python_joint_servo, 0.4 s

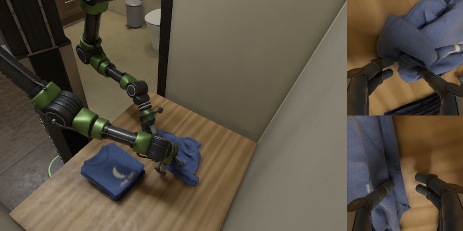R joints -33 36 46 39 -68 105, 566 168 29, 0 0 -100, 12 -99 0, 36, tips 0 -27 146, 12 26 147, -12 26 146. L joints 6 -30 121 20 -40 155, 391 219 43, 24 -4 -97, 95 -17 25, 41, tips 0 30 145, 12 -28 146, -12 -29 146. Torso joints 672. Base. Camera 895 -209 903, -45 52 -73, 68 72 9
right.servo_j([-0.573, 0.632, 0.811, 0.673, -1.185, 1.840])
right.gripper.move(0.036)
right.move_thumb(0.000, -0.027, 0.146)
right.move_index(0.012, 0.026, 0.147)
right.move_middle(-0.012, 0.026, 0.146)
left.servo_j([0.099, -0.523, 2.120, 0.347, -0.693, 2.709])
left.gripper.move(0.041)
left.move_thumb(0.000, 0.030, 0.145)
left.move_index(0.012, -0.028, 0.146)
left.move_middle(-0.012, -0.029, 0.146)
torso.move(0.672)
base.move(0.000, 0.000, 0.000)

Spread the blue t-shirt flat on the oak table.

right.servo_j([-0.586, 0.639, 0.799, 0.672, -1.174, 1.847])
right.gripper.move(0.037)
right.move_thumb(0.000, -0.028, 0.146)
right.move_middle(-0.012, 0.027, 0.147)
left.servo_j([0.098, -0.520, 2.093, 0.356, -0.670, 2.697])
left.move_index(0.012, -0.029, 0.146)
